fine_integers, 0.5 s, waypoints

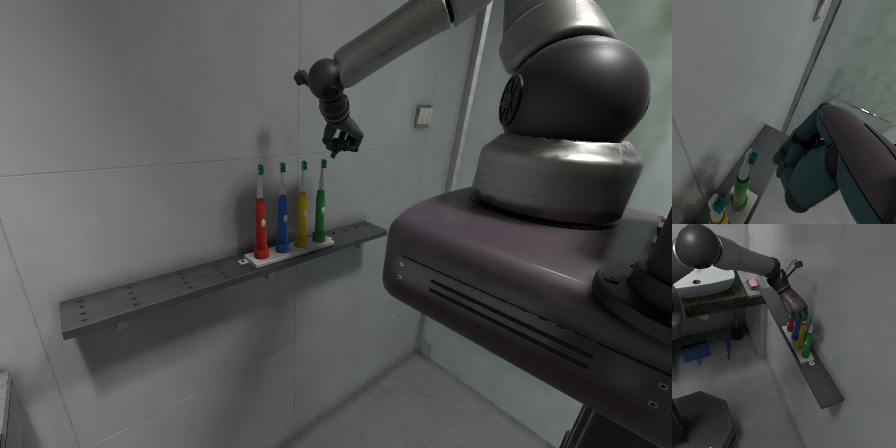R 593 -194 278, 39 -8 -92, 7 -99 12, 0, tips 21 44 80, 17 48 124, 6 43 75, -10 40 66, -22 39 60. Base. Camera -24 394 415, 66 -66 -37, -69 -72 6
59264,-19354,27770,29792,1374,6002,0,2124,4408,8034,1729,4793,12425,580,4322,7493,-991,4000,6614,-2202,3862,5981,0,0,0

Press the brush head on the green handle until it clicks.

62649,-19569,28107,28725,5132,2465,0,2116,4396,8022,1713,4842,12500,583,4370,7530,-994,4000,6603,-2170,3860,5985,4,13,0
